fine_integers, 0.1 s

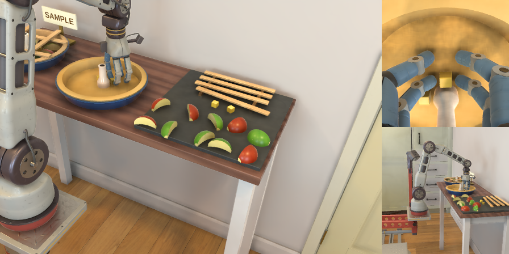R 764 -17 33, 1 -1 -100, -55 -83 0, 26, tips 19 -21 146, 18 21 147, -18 21 146, -18 -21 147. Base. Camera -177 -669 683, 75 30 -60, 42 -91 7
76439,-1738,3340,30036,-9066,118,2564,1885,-2109,14647,1842,2056,14661,-1842,2090,14649,-1842,-2063,14690,0,0,0

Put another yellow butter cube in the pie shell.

76439,-1737,4140,30025,-9089,148,2625,1885,-2124,14647,1842,2084,14663,-1842,2080,14674,-1842,-2075,14671,0,25,0
